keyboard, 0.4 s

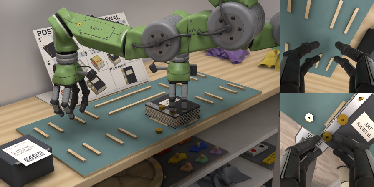R 109 547 1220, 0 100 0, 11 0 99, 27, tips 18 -21 147, 18 21 146, -18 21 147, -18 -21 146. L -209 516 1132, 0 100 0, -48 0 -88, 32, tips 18 24 147, 18 -24 146, -18 -24 147, -18 24 146. Base. Camera 626, -1 38 92, 100 2 0

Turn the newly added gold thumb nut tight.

R> a2 f6 w8 q29 x1
